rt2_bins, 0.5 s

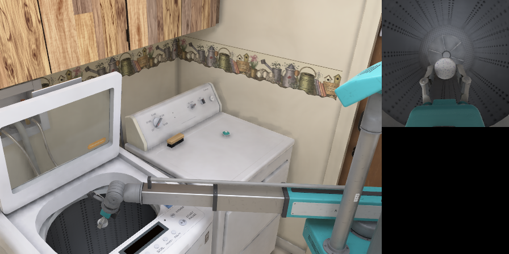R 238 1021 888, 18 36 -92, 90 -43 0, 40. Camera -877 788 1935, 87 -10 -48, -10 -99 1

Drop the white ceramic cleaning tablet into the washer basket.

0 128 128 87 126 129 128 131
